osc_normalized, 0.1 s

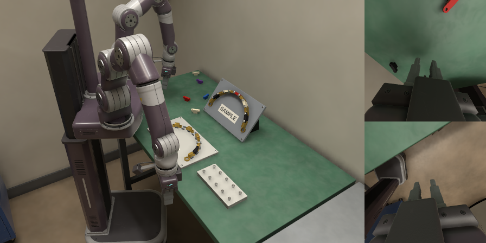R 249 -480 952, 0 0 -100, 22 -97 0, 26. L 236 316 923, -15 0 -99, -12 -99 2, 27. Base. Camera 267 -1169 1753, 4 81 -59, 100 -4 1

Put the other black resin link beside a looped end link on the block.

[0.000, 0.000, 0.000, 0.000, 0.000, 0.000, 0.46, -0.094, 0.153, -0.001, -0.001, 0.015, 0.152, 0.44, 0.000, 0.000, 0.000]
